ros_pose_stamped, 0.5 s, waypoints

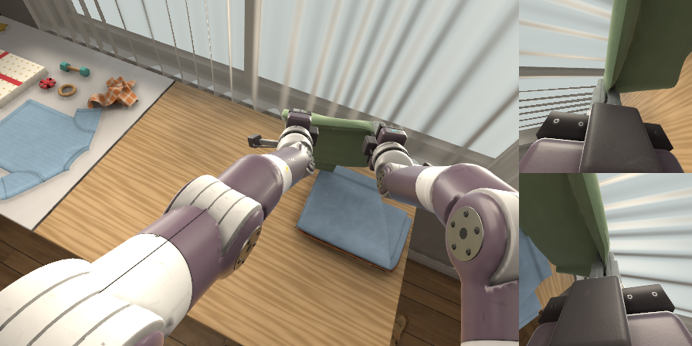R 733 -6 305, 90 23 -37, 36 9 93, 8. L 684 184 304, 90 23 -38, -37 -10 -92, 8. Base. Camera 154 78 847, 52 19 -83, 41 -91 5
right_pose: {position: {x: 0.7329, y: -0.0058, z: 0.3048}, orientation: {x: 0.508, y: 0.655, z: 0.442, w: 0.344}}
right_gripper: {position: 0.0081}
left_pose: {position: {x: 0.6845, y: 0.1837, z: 0.3043}, orientation: {x: -0.657, y: 0.509, z: -0.342, w: 0.439}}
left_gripper: {position: 0.0075}
base: {forward: 0.0000, left: 0.0000, turn_left: 0.000}

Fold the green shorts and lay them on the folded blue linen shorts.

right_pose: {position: {x: 0.7427, y: -0.0299, z: 0.3102}, orientation: {x: 0.520, y: 0.640, z: 0.437, w: 0.359}}
right_gripper: {position: 0.0042}
left_pose: {position: {x: 0.7027, y: 0.1623, z: 0.3087}, orientation: {x: -0.643, y: 0.522, z: -0.356, w: 0.433}}
left_gripper: {position: 0.0048}
base: {forward: 0.0000, left: -0.0001, turn_left: 0.000}
